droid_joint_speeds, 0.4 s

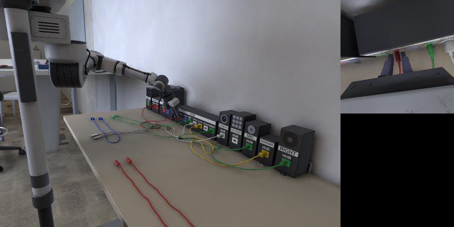R joints -68 97 105 109 -66 -52 -52, 811 120 58, 52 0 -85, 0 -100 0, 21. Torso joints 612. Base. Camera 120 -846 380, 53 81 -25, 84 -54 4

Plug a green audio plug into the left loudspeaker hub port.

[-0.30, 0.19, -0.16, 0.28, -0.20, -0.08, 0.00, 0.80, 0.000, 0.000, 0.000, 0.000]
